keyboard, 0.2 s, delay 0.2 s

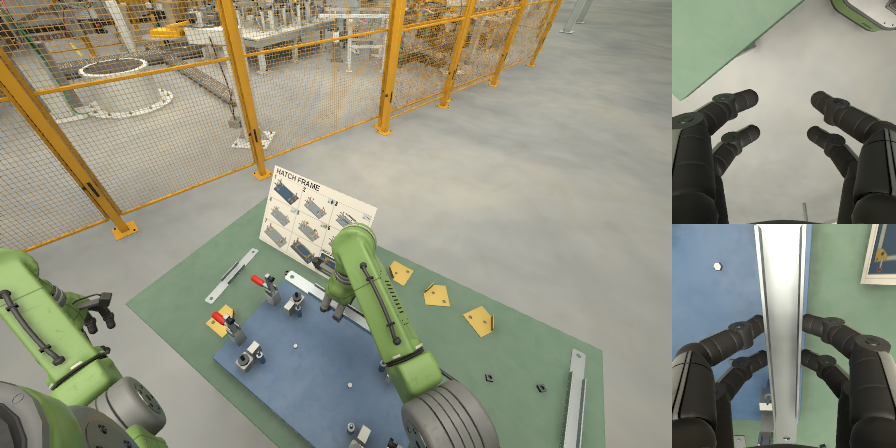R 8 651 362, -11 99 6, 52 1 85, 26, tips 19 -21 145, 18 21 145, -18 21 146, -18 -21 145. L -531 615 255, 1 100 0, 35 0 -94, 45, tips 18 31 146, 18 -30 146, -18 -31 146, -18 31 146. Base. Camera 1675, 0 70 71, 100 0 0

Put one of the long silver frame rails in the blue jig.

R> f14 k1 e1 l2 x15
